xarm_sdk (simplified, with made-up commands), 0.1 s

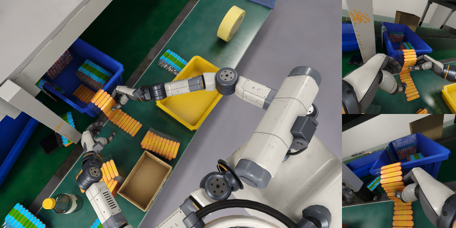R 559 278 876, 0 82 -57, 100 4 6, 3, tips 15 37 125, 21 53 126, 4 56 125, -13 53 122, -28 57 109. L 460 350 937, 23 -71 -67, -95 -31 0, 42, tips 15 -18 124, 21 -75 125, 4 -75 125, -12 -76 122, -27 -78 109. Camera 101 311 1796, 28 -21 -94, -61 -79 -1
right.set_servo_cartesian([559.3, 278.4, 875.6, 174.1, -55.0, 96.9])
right.set_gripper_position(24)
right.move_thumb(14.8, 37.1, 124.7)
right.move_index(21.4, 53.4, 126.2)
right.move_middle(4.1, 56.1, 125.2)
right.move_ring(-12.5, 53.3, 122.1)
right.move_little(-27.9, 56.7, 109.1)
left.set_servo_cartesian([460.1, 349.6, 936.8, -179.9, -48.3, -72.3])
left.set_gripper_position(371)
left.move_thumb(15.1, -18.2, 124.0)
left.move_index(20.9, -75.3, 125.2)
left.move_middle(4.1, -75.0, 124.9)
left.move_ring(-12.4, -76.2, 121.8)
left.move_little(-27.4, -77.9, 109.4)

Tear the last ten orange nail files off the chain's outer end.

right.set_servo_cartesian([554.2, 277.4, 878.6, 174.8, -54.5, 97.8])
right.set_gripper_position(0)
right.move_thumb(14.9, 41.2, 124.5)
right.move_index(21.2, 50.5, 125.7)
right.move_middle(4.1, 52.6, 125.1)
right.move_ring(-12.5, 50.3, 121.6)
right.move_little(-27.9, 52.2, 109.1)
left.set_gripper_position(375)
left.move_thumb(15.3, -17.9, 124.1)
left.move_index(20.9, -75.5, 125.2)
left.move_middle(4.1, -75.0, 124.8)
left.move_ring(-12.4, -76.2, 121.7)
left.move_little(-27.2, -77.8, 109.3)
